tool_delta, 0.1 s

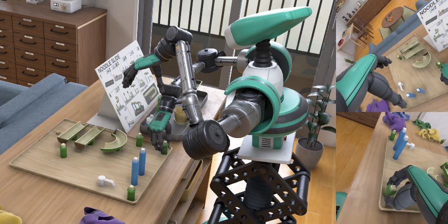R 65 938 1464, 20 97 -16, -60 -1 -80, 22, tips 15 26 124, 24 63 125, 6 63 126, -10 40 66, -21 40 59. L -23 620 1325, 0 100 0, 94 0 -33, 96, tips 15 12 123, 21 -106 124, 4 -106 125, -13 -107 122, -28 -104 102. Base. Camera 975, 4 47 88, 100 -9 0

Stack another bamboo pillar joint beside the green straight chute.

R500500500500500500485t500507498i499498499m500497498r499500500l500500499 B500500500
